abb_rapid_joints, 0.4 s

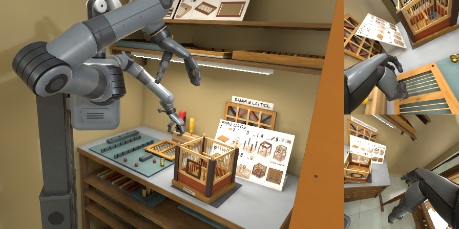R joints 98 139 -52 139 -58 82 -149, 301 -242 1440, 0 0 -100, 100 0 0, 96, tips 17 -13 122, 29 106 123, 6 107 125, -18 107 121. L joints 47 90 -84 92 124 -25 -47, 490 473 972, -9 6 -99, -82 56 11, 16, tips 17 -24 108, 26 -69 109, 6 -44 75, -13 -40 67. Torso joints 856. Camera 95 -1092 1588, 22 93 -29, 98 -21 6
T_ROB_R: MoveAbsJ [98.4,138.6,-51.6,138.5,-58.2,81.7,-149.1], vmax, fine, tool0;
T_ROB_R: g_MoveTo 96.0;
T_ROB_R: Set_thumb [16.9,-12.7,121.9];
T_ROB_R: Set_index [29.1,106.0,123.5];
T_ROB_R: Set_middle [5.6,107.0,124.6];
T_ROB_R: Set_ring [-18.0,106.8,121.1];
T_ROB_L: MoveAbsJ [47.4,89.8,-83.8,91.6,124.2,-25.5,-47.0], vmax, fine, tool0;
T_ROB_L: g_MoveTo 16.0;
T_ROB_L: Set_thumb [17.4,-23.9,107.7];
T_ROB_L: Set_index [26.0,-69.0,109.0];
T_ROB_L: Set_middle [5.6,-43.8,75.2];
T_ROB_L: Set_ring [-13.1,-40.1,67.0];
Set_torso [855.5];

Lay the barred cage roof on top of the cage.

T_ROB_R: MoveAbsJ [98.4,139.0,-52.1,138.7,-58.3,81.4,-149.4], vmax, fine, tool0;
T_ROB_R: Set_thumb [16.8,-12.7,121.9];
T_ROB_R: Set_index [29.1,105.9,123.5];
T_ROB_L: MoveAbsJ [24.8,79.2,-60.2,70.1,143.9,-35.3,-83.1], vmax, fine, tool0;
T_ROB_L: g_MoveTo 15.9;
T_ROB_L: Set_thumb [17.5,-23.7,107.7];
T_ROB_L: Set_index [25.8,-69.3,108.8];
T_ROB_L: Set_middle [5.6,-43.8,75.3];
T_ROB_L: Set_ring [-13.1,-40.2,67.0];
Set_torso [857.4];
